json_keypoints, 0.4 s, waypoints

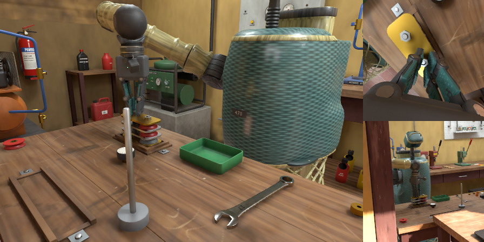R 554 -103 900, 0 0 -100, 73 -69 0, 12. Camera 880 506 1075, -60 -74 -30, -77 63 0
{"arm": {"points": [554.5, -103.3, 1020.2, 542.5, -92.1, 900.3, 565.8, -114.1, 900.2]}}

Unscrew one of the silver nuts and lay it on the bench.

{"arm": {"points": [553.9, -103.8, 1029.3, 546.4, -97.4, 909.3, 561.1, -110.9, 909.4]}}
